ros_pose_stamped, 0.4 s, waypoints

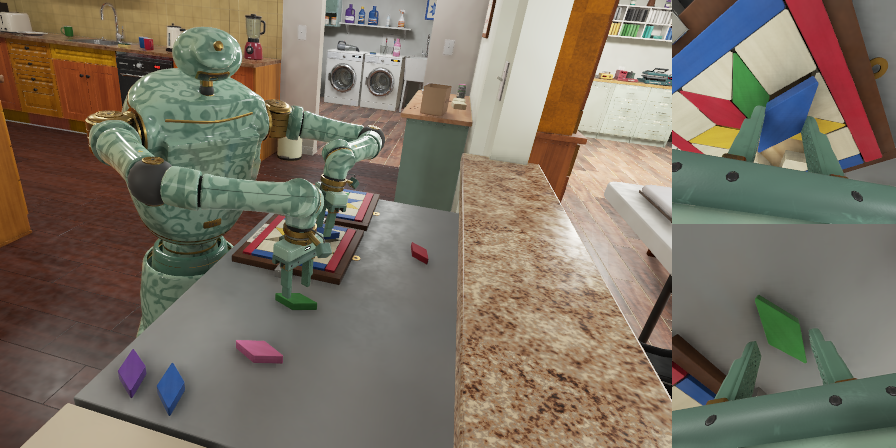R 639 -51 50, 0 -1 -100, 16 -99 0, 53. L 470 177 60, -3 -14 -99, 97 -23 0, 40. Base. Camera 1255 -566 592, -64 64 -43, 68 73 8
right_pose: {position: {x: 0.6389, y: -0.0506, z: 0.0504}, orientation: {x: 0.997, y: 0.081, z: -0.002, w: 0.003}}
right_gripper: {position: 0.0525}
left_pose: {position: {x: 0.4697, y: 0.1769, z: 0.0601}, orientation: {x: 0.781, y: 0.620, z: -0.056, w: 0.045}}
left_gripper: {position: 0.0396}
base: {forward: 0.0000, left: 0.0000, turn_left: 0.000}

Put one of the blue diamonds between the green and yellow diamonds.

right_pose: {position: {x: 0.6389, y: -0.0507, z: 0.0502}, orientation: {x: 0.997, y: 0.081, z: -0.003, w: 0.003}}
left_pose: {position: {x: 0.4694, y: 0.1763, z: 0.0573}, orientation: {x: 0.780, y: 0.621, z: -0.056, w: 0.045}}
left_gripper: {position: 0.0297}
base: {forward: 0.0000, left: -0.0001, turn_left: 0.000}
